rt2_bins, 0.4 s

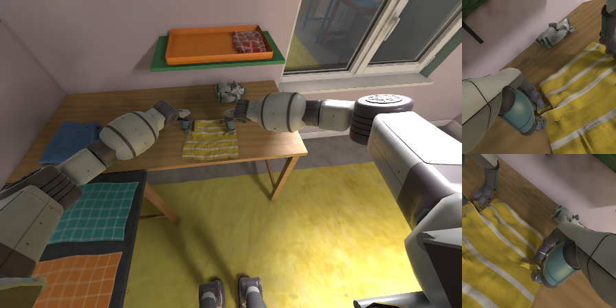R 788 -72 36, 0 1 -100, 98 19 0, 19, tips 21 38 153, 30 78 155, 6 78 155. L 813 168 38, 1 -1 -100, -99 16 -1, 23, tips 21 -36 153, 30 -79 154, 6 -80 154. Base. Head -6 54. Camera 114 -7 748, 58 -6 -81, -10 -100 0

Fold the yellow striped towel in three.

0 127 128 128 127 129 128 191 128 126 128 128 130 128 128 130 128 127 128 128 128 129 128 171 129 132 128 128 124 128 128 124 128 128 128 128 128 128
